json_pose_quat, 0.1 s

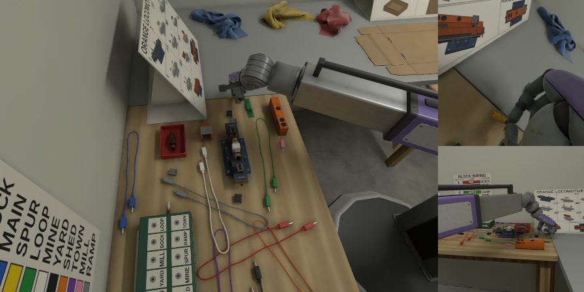R 660 -460 15, 0 0 -100, 8 -100 0, 0, tips 17 39 103, 20 54 103, 7 32 75, -8 29 68, -17 31 60. Base. Camera 804 128 625, -8 -55 -83, -99 14 0
{"arm": {"position": [0.660, -0.460, 0.015], "rotation": [0.001, -0.999, -0.041, -0.001], "gripper": 0.000, "thumb": [0.017, 0.039, 0.103], "index": [0.020, 0.054, 0.103], "middle": [0.007, 0.032, 0.075], "ring": [-0.008, 0.029, 0.068], "little": [-0.017, 0.031, 0.060]}, "base": [0.000, 0.000, 0.000]}

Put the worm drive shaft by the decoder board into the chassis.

{"arm": {"position": [0.662, -0.459, 0.016], "rotation": [-0.001, -0.999, 0.040, -0.001], "thumb": [0.018, 0.042, 0.102], "index": [0.020, 0.052, 0.101], "middle": [0.007, 0.032, 0.074], "ring": [-0.008, 0.028, 0.066], "little": [-0.016, 0.031, 0.060]}}
